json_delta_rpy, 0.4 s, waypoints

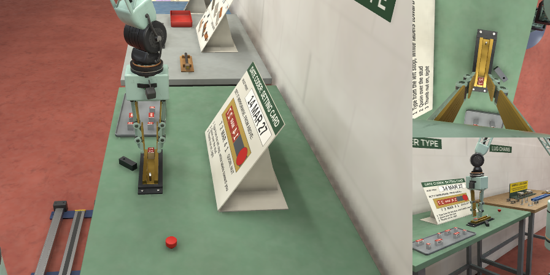R 466 -449 71, 0 0 -100, 0 100 0, 36. Camera -664 -506 758, 86 -8 -51, -8 -100 2

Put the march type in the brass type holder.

{"arm": {"position": {"x": 80.1, "y": 1.6, "z": 29.8}, "rotation": {"roll": 0.0, "pitch": 0.1, "yaw": 0.3}}}
